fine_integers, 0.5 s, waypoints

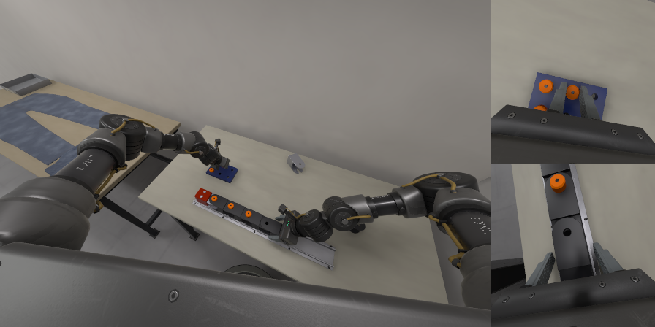R 345 -89 47, 16 48 -86, 95 -31 0, 74. L 653 191 42, 45 -14 -88, -29 -96 0, 25. Base. Camera 125 9 746, 61 7 -79, 12 -99 0
34498,-8907,4681,-22395,-16270,-6119,7381,65277,19063,4218,29427,-4352,7447,2467,0,0,0

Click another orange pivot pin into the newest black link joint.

35580,-14791,11186,-22941,-15806,-6033,8181,59247,12978,8991,29046,-5738,7369,1339,-3,1,2
